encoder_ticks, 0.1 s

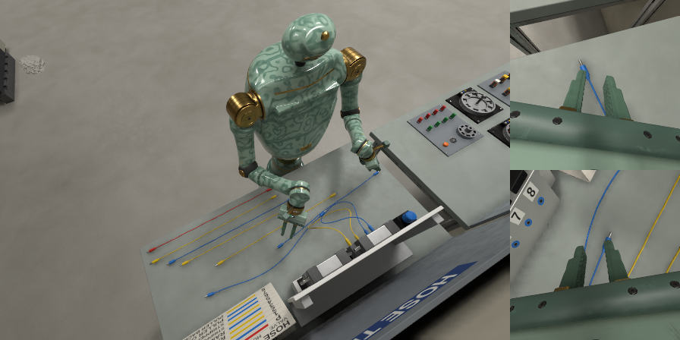R joints 8 9 -20 113 18 -125 106, 427 -270 118, 40 -47 -78, -76 -65 0, 26. L joints 2 19 -27 122 35 -145 139, 353 286 109, 29 54 -79, 87 -49 -1, 26. Torso joints 470. Base. Camera 629 -458 1132, -47 18 -86, 47 88 -6
2139,2148,1818,3337,2251,626,3253,26,2075,2261,1736,3435,2448,395,3624,26,470,0,0,2048

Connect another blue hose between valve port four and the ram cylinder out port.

2137,2144,1823,3246,2202,677,3329,26,2075,2252,1742,3360,2414,437,3675,26,469,0,0,2048
